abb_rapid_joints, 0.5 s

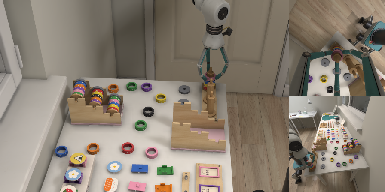R joints 59 104 -79 127 -98 68 119, 269 -415 83, 0 0 -100, 4 100 0, 37, tips 0 -23 198, 22 13 199, -22 13 199. Torso joints 325. Base. Camera 712 891 1115, -10 -76 -64, -99 15 -2
MoveAbsJ [58.5,103.6,-78.7,127.3,-98.0,67.6,118.6], vmax, fine, tool0;
g_MoveTo 36.9;
Set_thumb [0.0,-23.3,198.2];
Set_index [21.7,13.1,198.9];
Set_middle [-22.1,13.4,198.6];
Set_torso [325.2];
Set_base [0.0,0.0,0.0];

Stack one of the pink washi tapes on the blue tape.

MoveAbsJ [58.3,103.4,-79.0,127.1,-98.4,67.2,118.8], vmax, fine, tool0;
g_MoveTo 39.5;
Set_thumb [0.0,-25.2,198.6];
Set_index [22.2,13.9,198.9];
Set_middle [-22.7,14.1,198.6];
Set_base [-0.1,0.0,0.0];
